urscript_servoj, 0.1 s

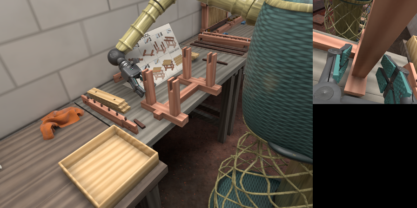R joints 109 21 45 90 -13 -83 -128, 621 -15 911, -80 28 -53, 33 94 1, 62. Torso joints 620. Base. Camera 199 738 1438, 37 -72 -59, -92 -38 -10
servoj([1.8986, 0.3698, 0.7927, 1.5692, -0.2270, -1.4498, -2.2402])
rq_move(114)
set_torso([0.620])
set_base([0.000, 0.000, 0.0000])

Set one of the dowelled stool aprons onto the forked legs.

servoj([1.9354, 0.3792, 0.8049, 1.5632, -0.2103, -1.4928, -2.2226])
set_base([0.000, 0.000, 0.0002])
